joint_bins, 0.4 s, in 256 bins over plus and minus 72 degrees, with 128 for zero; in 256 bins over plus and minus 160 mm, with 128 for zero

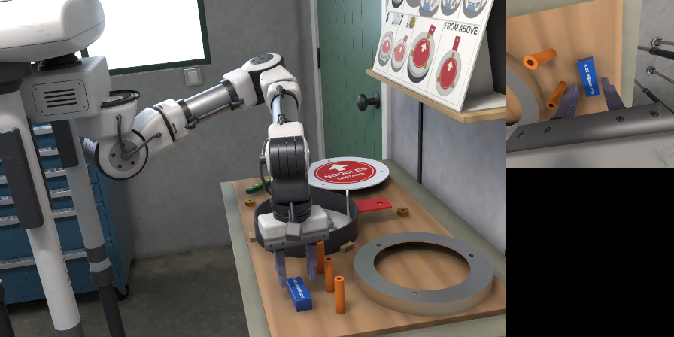R joints -25 104 94 126 -99 -79 -14, 549 -239 58, 0 0 -100, -100 -8 0, 42. Torso joints 649. Base. Camera 426 -1020 564, 8 93 -35, 99 -12 -10

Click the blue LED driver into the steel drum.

130 125 134 128 134 132 126 97 128 128 128 128
